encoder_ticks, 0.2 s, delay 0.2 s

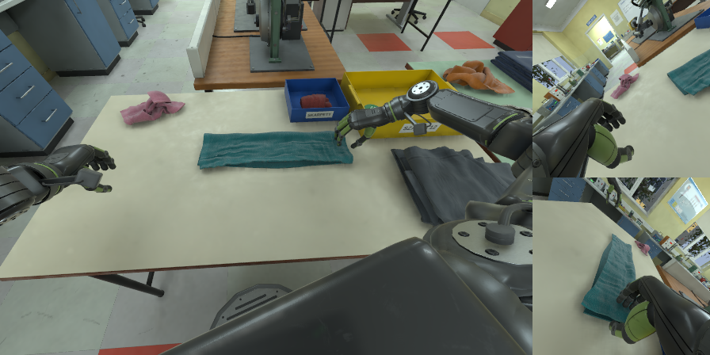R joints 52 79 -65 73 138 -64 -87, 443 -455 32, 11 18 -98, 48 85 21, 33, tips 15 23 125, 21 71 126, 4 71 125, -13 71 122, -28 74 110. L joints 82 65 -86 127 39 -60 65, 493 209 124, 25 -5 -97, -95 17 -26, 40, tips 15 -19 124, 21 -74 126, 4 -74 125, -13 -75 122, -27 -76 109. Torso joints 336. Base. Head -22 54. Camera 89 -28 515, 54 -22 -81, -37 -93 0
2635,2951,1311,2876,3623,1318,1061,33,15,23,125,21,71,126,4,71,125,-13,71,122,-28,74,110,2976,2792,1066,3492,2496,1371,2784,40,15,-19,124,21,-74,126,4,-74,125,-13,-75,122,-27,-76,109,336,0,0,2048,1798,2663

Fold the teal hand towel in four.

2633,2942,1310,2867,3615,1319,1059,33,15,23,125,21,71,126,4,71,125,-13,71,122,-28,73,110,2976,2792,1066,3492,2496,1371,2784,41,15,-19,124,21,-74,126,4,-75,125,-13,-75,122,-27,-77,109,336,0,0,2048,1800,2662
